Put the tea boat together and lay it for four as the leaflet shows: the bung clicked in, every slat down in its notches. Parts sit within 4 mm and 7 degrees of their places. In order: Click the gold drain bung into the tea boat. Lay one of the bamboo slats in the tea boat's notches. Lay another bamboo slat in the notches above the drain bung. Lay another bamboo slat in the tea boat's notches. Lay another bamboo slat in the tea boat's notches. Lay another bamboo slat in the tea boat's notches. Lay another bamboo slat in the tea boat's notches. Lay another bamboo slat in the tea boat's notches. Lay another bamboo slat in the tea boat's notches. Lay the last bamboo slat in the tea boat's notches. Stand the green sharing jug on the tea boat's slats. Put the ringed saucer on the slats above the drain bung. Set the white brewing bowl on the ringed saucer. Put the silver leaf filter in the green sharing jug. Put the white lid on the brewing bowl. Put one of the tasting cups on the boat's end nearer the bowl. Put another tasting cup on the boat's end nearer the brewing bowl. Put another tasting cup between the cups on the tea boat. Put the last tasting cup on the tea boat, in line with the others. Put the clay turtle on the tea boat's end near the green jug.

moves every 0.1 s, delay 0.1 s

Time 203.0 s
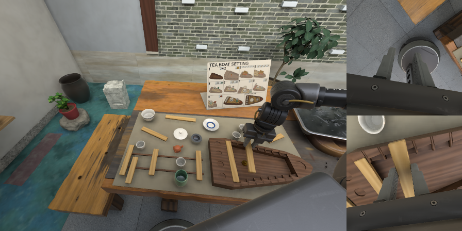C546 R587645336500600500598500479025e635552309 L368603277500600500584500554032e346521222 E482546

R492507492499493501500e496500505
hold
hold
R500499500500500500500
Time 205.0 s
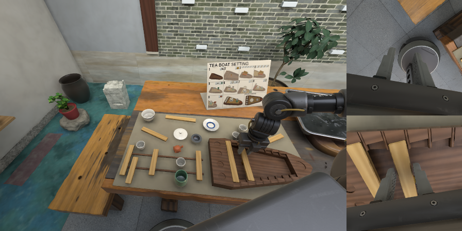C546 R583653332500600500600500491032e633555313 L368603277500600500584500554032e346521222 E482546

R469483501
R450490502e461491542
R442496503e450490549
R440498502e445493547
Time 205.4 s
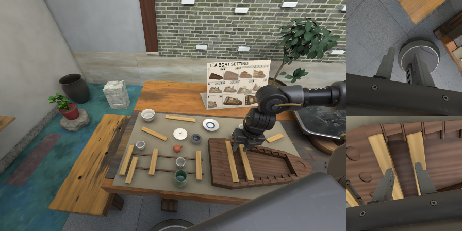C546 R573647333500600500600500491038e626552320 L368603277500600500584500554032e346521222 E481546

R441499501
R441499500
R442499501
R441499502
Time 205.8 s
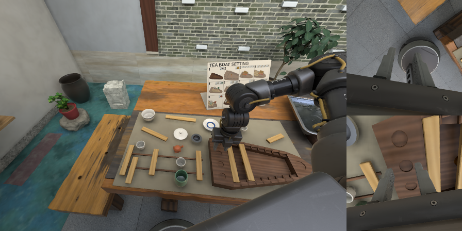C546 R553646333500600500600500491038e604550337 L368603277500600500584500554032e346521222 E482546

R442499502e438497522
R441498502
R442498502
R442498501
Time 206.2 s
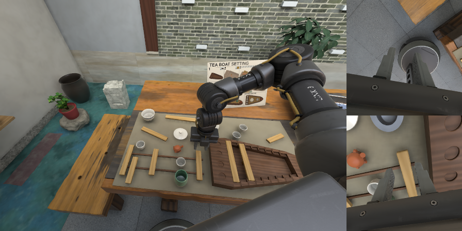C546 R527645334500600500600500491038e580549346 L368603277500600500584500554032e346521222 E481546

R442499501
R442499502
R441499502
R441499501e444499495
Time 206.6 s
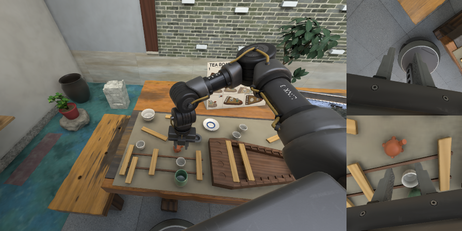C546 R504645335500600500600500491038e557550349 L368603277500600500584500554032e346521222 E481546

R442499501
R442498502
R442498502
R442499502
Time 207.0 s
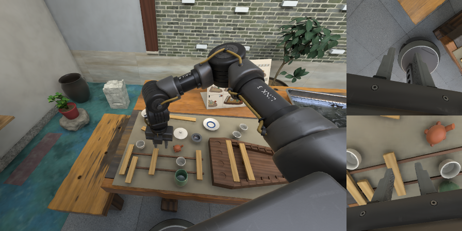C546 R484644335500600500600500491038e535549346 L368602277500600500584500554032e346521222 E481546

R442499501
R442500501
R442502501
R450507502
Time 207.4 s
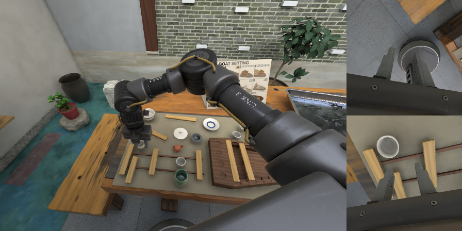C546 R458643336500600499600500491038e514551338 L368602277500600500584500554032e346521222 E481546

R465514502
R481515502
R493509501
R499503501
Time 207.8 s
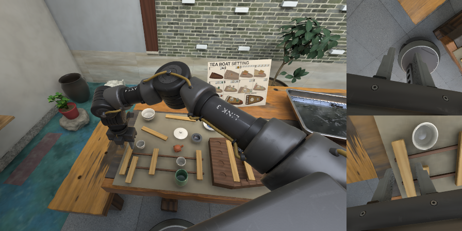C546 R443648336500600499600500491038e499555328 L368602277500600500584500554032e347521222 E482546

hold
hold
R501508497
R501517494
